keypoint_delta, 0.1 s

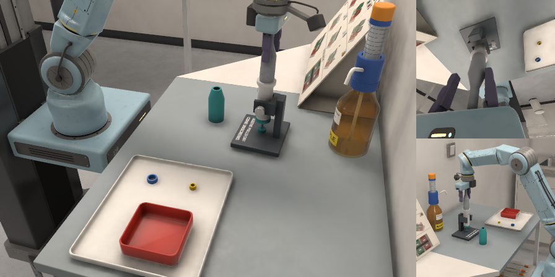R 117 332 734, 0 100 -1, -42 -1 -91, 49. Camera 544, 0 59 81, 100 0 0

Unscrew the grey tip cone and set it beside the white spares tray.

R500500500483500464517500536
